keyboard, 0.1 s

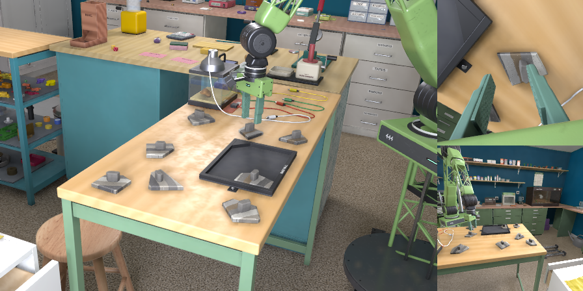R 129 496 1312, 1 100 0, -61 1 79, 46. Base. Camera 554, 2 41 91, 100 -6 0

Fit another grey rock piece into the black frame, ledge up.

> f3 w6
